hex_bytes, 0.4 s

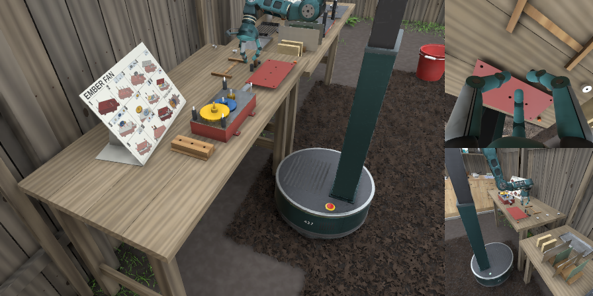R 81 633 1419, 0 100 -1, 47 1 88, 34, tips 0 -25 153, 22 12 152, -22 13 152. Base. Camera 1543, -4 64 77, 100 6 0

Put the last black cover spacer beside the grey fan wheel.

7FA9EB892800800800C4B800800800800800800800800800800800800
